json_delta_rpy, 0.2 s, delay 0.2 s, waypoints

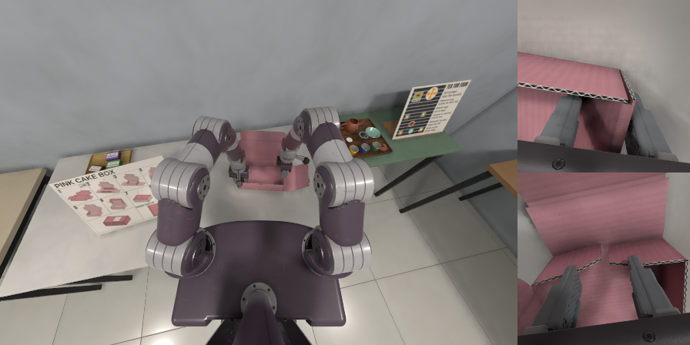R 470 -131 79, 1 0 -100, -100 7 -1, 50. L 432 96 37, -4 0 -100, 8 100 0, 44. Base. Head 0 60. Camera 9 1 861, 50 0 -87, 0 -100 0

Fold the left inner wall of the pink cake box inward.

{"right": {"position": {"x": -2.7, "y": -0.8, "z": -6.8}, "rotation": {"roll": 0.1, "pitch": 0.6, "yaw": 0.4}, "grip": 0.54}, "left": {"position": {"x": 1.1, "y": 5.2, "z": -9.7}, "rotation": {"roll": 2.2, "pitch": -0.4, "yaw": -0.5}, "grip": 0.21}, "base": {"forward": 0.4, "left": 0.6, "turn_left": 0.0}}
